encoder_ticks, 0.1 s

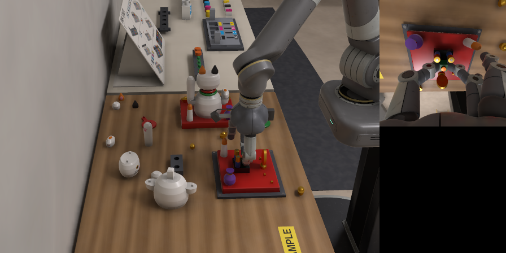R joints -29 16 5 117 -21 57 112, 446 234 72, 0 -6 -100, 1 -100 6, 11, tips 0 -17 175, 30 95 176, 0 17 177, -30 97 176. Torso joints 643. Base. Camera 647 1365 904, -3 -84 -54, -100 4 0
1720,2235,2103,3378,1807,2697,3323,11,0,-17,175,30,95,176,0,17,177,-30,97,176,643,0,0,2048

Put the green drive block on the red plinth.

1719,2238,2103,3379,1808,2691,3326,0,0,6,163,30,94,176,0,-20,157,-30,97,176,643,0,0,2048
